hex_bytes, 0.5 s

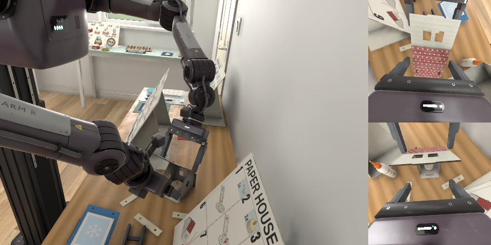R -32 454 480, 32 78 54, 86 0 -51, 100. L 17 425 561, -26 86 -44, -86 0 51, 102. Base. Camera 1280, 4 46 89, 100 -8 0

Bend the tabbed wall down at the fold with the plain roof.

99B7F94C67F237E8031666A27FB8838089AE81213C800800800
